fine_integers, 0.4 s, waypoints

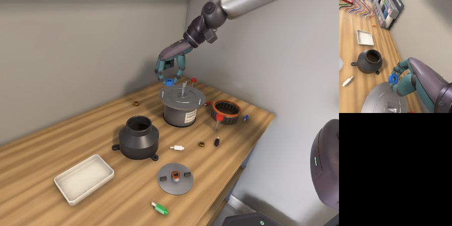R 613 57 206, 0 0 -100, 78 63 0, 22, tips 14 28 124, 24 65 125, 5 65 125, -10 43 56, -22 42 51. Base. Camera 307 545 483, 42 -70 -58, -82 -56 8
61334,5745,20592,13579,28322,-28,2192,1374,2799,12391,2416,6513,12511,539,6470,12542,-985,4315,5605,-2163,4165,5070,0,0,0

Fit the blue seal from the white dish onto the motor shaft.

60355,-2728,20202,15721,27204,-34,726,1774,5599,11291,2150,4839,11922,521,4943,11916,-1008,4261,5571,-2123,4166,5063,-11,-82,-3
